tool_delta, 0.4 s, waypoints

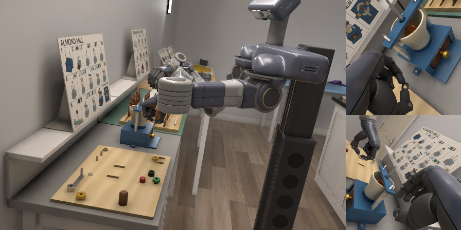R -31 333 1506, -27 85 -45, -39 -53 -75, 20, tips 15 30 124, 21 64 125, 4 64 125, -12 65 122, -28 67 109. L -26 415 1219, 0 100 0, 81 0 -59, 3, tips 18 -33 106, 19 -58 108, 7 -45 65, -10 -42 58, -22 -41 52. Base. Camera 549, 4 29 96, 99 -13 0

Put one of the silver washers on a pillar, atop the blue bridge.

R500500500500500500501t500500500i500500499m500501499r500500500l500501500 L611434437500500512497t500497498i500503498m500500500r500500500l500500500 B500500500
